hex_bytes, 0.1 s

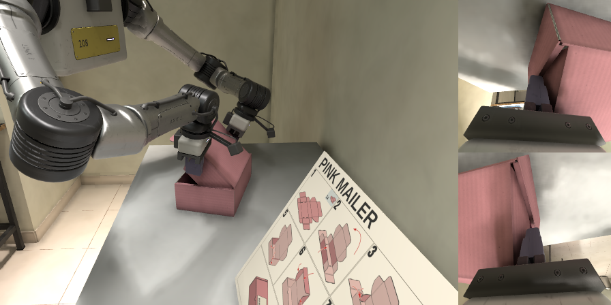R -86 354 746, -10 98 18, -24 15 -96, 0. L -3 386 985, -45 89 -6, -17 -15 -98, 0. Base. Camera 483, 0 38 92, 100 0 0

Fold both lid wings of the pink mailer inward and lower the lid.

7CB84073B7DD7D06C993080E7FB823800800800FFF800800800
